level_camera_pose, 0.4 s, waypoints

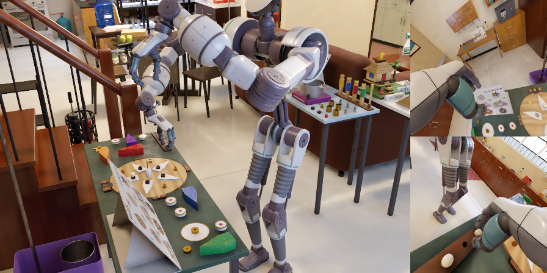R -243 983 1972, 0 100 -1, 78 -1 -63, 28, tips 22 33 153, 30 82 155, 6 82 155. L -227 448 1441, 0 100 1, 77 -1 64, 50, tips 22 -23 153, 30 -93 155, 6 -93 154. Camera 1819, -1 43 90, 100 3 0
R439746743500600499578499437028t500500500i500500500m500500500 L443612610500600501577499564050t500500500i500500500m500500500

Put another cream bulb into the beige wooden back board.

R439746743500600499578500437021t501507499i500495499m500497499 L443612610500600501577499564051t500501501i500499500m500500501
